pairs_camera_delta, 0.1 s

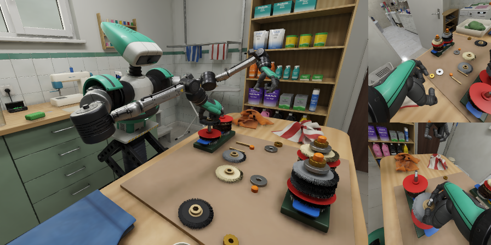R 114 -12 800, -2 71 71, 99 -8 11, 14, tips 18 26 107, 17 66 108, 6 45 65, -10 43 58, -21 41 53. L 375 -141 865, -34 93 13, -46 -29 84, 24, tips 16 -20 107, 16 -74 108, 6 -43 74, -10 -40 66, -21 -39 60. Base. Camera 413, -3 -94 -35

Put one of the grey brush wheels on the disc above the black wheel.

R: position x=+1 y=+24 z=+9 grip=-14 thumb thumb_x=+0 thumb_y=+3 thumb_z=-2 index index_x=+1 index_y=-5 index_z=-2 middle middle_x=+0 middle_y=+0 middle_z=+0 ring ring_x=+0 ring_y=+0 ring_z=-1 little little_x=+1 little_y=+0 little_z=+0 | L: position x=+0 y=+0 z=+0 grip=+1 thumb thumb_x=+0 thumb_y=+0 thumb_z=+0 index index_x=+0 index_y=+0 index_z=+0 middle middle_x=+0 middle_y=+0 middle_z=+0 ring ring_x=+0 ring_y=+0 ring_z=+0 little little_x=+0 little_y=+0 little_z=+0 | base forward=+0 left=+0 turn_left=+0.0
